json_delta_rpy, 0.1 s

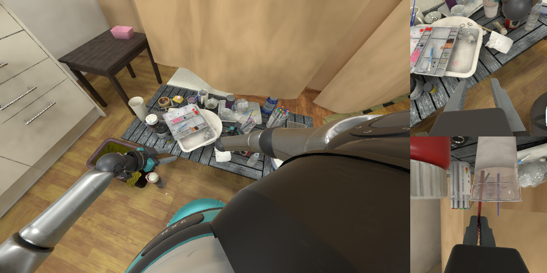R 371 -453 158, 27 -94 -21, 96 26 8, 3. L 359 -13 223, 22 -66 -72, -96 -27 -5, 38. Head -27 57. Camera 72 -31 748, 48 -24 -84, -45 -89 0

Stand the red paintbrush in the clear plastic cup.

{"right": {"position": {"x": -0.5, "y": 0.1, "z": -0.4}, "grip": 0.05}}
